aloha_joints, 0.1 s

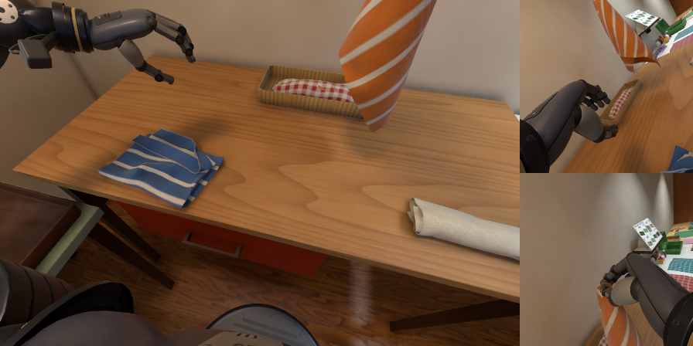R joints 131 12 -76 72 40 -108 121, 600 -88 1413, 88 11 -47, 27 -92 29, 0, tips 14 43 122, 18 55 126, 4 58 126, -13 50 122, -27 52 109. L joints 90 88 -73 112 133 -41 -37, 498 284 1072, 37 -44 -82, -53 62 -57, 44, tips 15 -17 124, 21 -76 125, 4 -77 125, -13 -77 121, -28 -78 109. Torso joints 582. Base. Head 15 52. Camera 123 20 1287, 60 16 -79, 26 -97 0
[1.563, 1.531, -1.276, 1.961, 2.315, -0.710, -0.642, 0.46, 0.015, -0.017, 0.124, 0.021, -0.076, 0.125, 0.004, -0.077, 0.125, -0.013, -0.077, 0.121, -0.028, -0.078, 0.109, 2.288, 0.201, -1.335, 1.262, 0.702, -1.881, 2.116, 0.00, 0.014, 0.043, 0.122, 0.018, 0.055, 0.126, 0.004, 0.058, 0.126, -0.013, 0.050, 0.122, -0.027, 0.052, 0.109, 0.582, 0.000, 0.000, 0.000, 0.261, 0.907]

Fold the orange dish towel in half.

[1.562, 1.532, -1.277, 1.962, 2.317, -0.709, -0.644, 0.46, 0.015, -0.017, 0.124, 0.021, -0.076, 0.125, 0.004, -0.077, 0.125, -0.013, -0.076, 0.121, -0.028, -0.078, 0.109, 2.328, 0.178, -1.390, 1.206, 0.762, -1.903, 2.215, 0.00, 0.019, 0.064, 0.112, 0.019, 0.040, 0.119, 0.004, 0.048, 0.122, -0.013, 0.050, 0.122, -0.027, 0.052, 0.109, 0.583, 0.000, 0.000, 0.000, 0.260, 0.908]
